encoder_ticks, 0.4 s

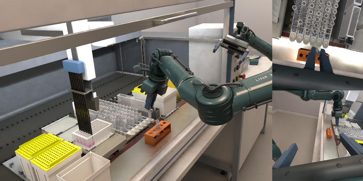R joints 32 40 -17 111 -68 76 -71, 418 -104 260, -1 95 -30, 91 13 39, 110. L joints 67 45 -60 88 61 -86 -145, 586 277 136, 34 0 -94, -1 -100 -1, 12. Torso joints 482. Camera 64 976 539, 60 -72 -36, -79 -61 -8
2415,2498,1860,3308,1271,2918,1244,110,2808,2560,1368,3044,2742,1070,401,12,482

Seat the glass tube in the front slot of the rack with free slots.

2415,2498,1860,3308,1271,2918,1244,110,2837,2459,1348,2926,2712,1084,386,9,482
